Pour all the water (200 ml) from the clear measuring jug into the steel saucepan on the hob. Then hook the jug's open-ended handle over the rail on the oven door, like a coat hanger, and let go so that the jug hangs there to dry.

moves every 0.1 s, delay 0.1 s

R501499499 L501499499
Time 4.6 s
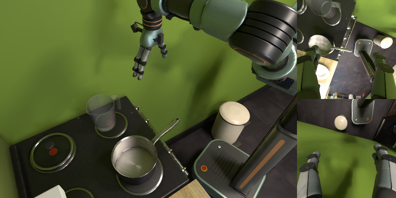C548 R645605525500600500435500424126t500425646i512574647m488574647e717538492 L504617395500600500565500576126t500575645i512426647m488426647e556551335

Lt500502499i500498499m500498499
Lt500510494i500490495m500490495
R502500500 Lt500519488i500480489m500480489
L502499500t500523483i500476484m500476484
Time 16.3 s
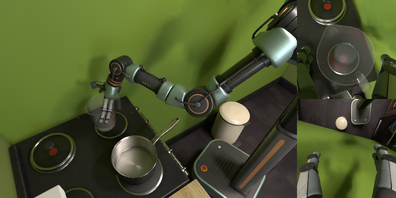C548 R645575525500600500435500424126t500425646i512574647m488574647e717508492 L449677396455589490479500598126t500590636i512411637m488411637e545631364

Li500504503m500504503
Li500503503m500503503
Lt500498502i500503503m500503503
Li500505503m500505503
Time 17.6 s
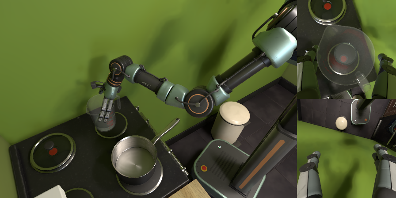C548 R645575525500600500435500424126t500425646i512574647m488574647e717508492 L449677396455589490479500598126t500585639i512431647m488431647e545631364

Li500504500m500504500
Li500504500m500504500
Li500504500m500504500
Li500504500m500504500
Li500499500m500504500
Lt500491505i500501500m500499500
Lt500480508i500506501m500504501
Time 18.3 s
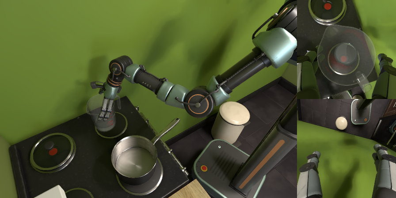C548 R645575525500600500435500424126t500425646i512574647m488574647e717508492 L449677396455589490479500598126t500584640i512435647m488436647e545631364

Lt500473509i500513502m500512502
Lt500469508i500520503m500520503
Lt500476505i500520502m500519502
Lt500477504i500523502m500522502
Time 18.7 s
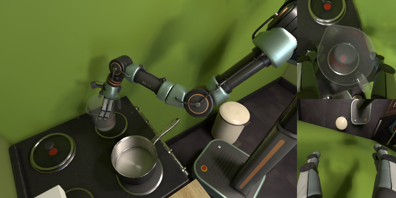C548 R645575525500600500435500424126t500425646i512574647m488574647e717508492 L449677396455589490479500598113t500567647i512436647m488437647e545631364

Lt500479503i500524502m500523502
hold
hold
hold
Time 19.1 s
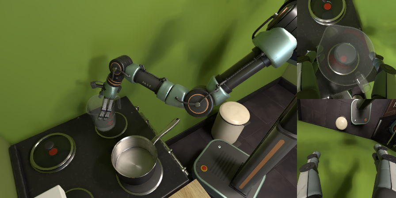C548 R645575525500600500435500424126t500425646i512574647m488574647e717508492 L449677396455589490479500598112t500566646i512437647m488437647e545631364

L501490499
L501481499
L500468498499503500500
L501462496498506498500
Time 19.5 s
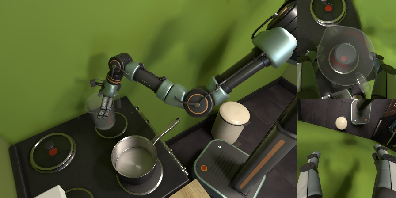C548 R645575525500600500435500424126t500425646i512574647m488574647e717508492 L449671396455589490480501598111t500566646i512437647m488438647e544629362

L501468491496511497500
L500480488494515496500
L499490486493518495500
L498491486493518495500
